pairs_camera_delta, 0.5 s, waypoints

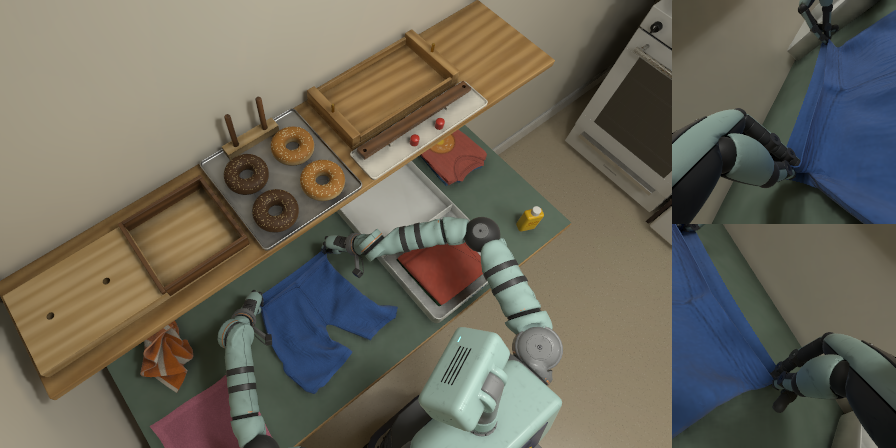R -18 86 1558, -17 36 92, -88 -48 2, 0, tips 14 48 102, 20 52 107, 5 27 98. L -223 234 1487, 4 23 97, -12 97 -23, 0, tips 7 -38 103, 18 -37 104, 3 -43 107. Base. Camera 1473, -1 -45 -89

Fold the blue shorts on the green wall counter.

R: position x=-12 y=-11 z=+25 rotation rx=+0.5 ry=+0.1 rz=+0.3 thumb thumb_x=+5 thumb_y=+29 thumb_z=-20 index index_x=-5 index_y=-31 index_z=-16 middle middle_x=+0 middle_y=+0 middle_z=+0 | L: position x=-18 y=-8 z=+22 rotation rx=+0.9 ry=-0.4 rz=-0.3 thumb thumb_x=+11 thumb_y=-35 thumb_z=-23 index index_x=-5 index_y=+23 index_z=-15 middle middle_x=+2 middle_y=+17 middle_z=-10 | base forward=+0 left=+0 turn_left=+0.0
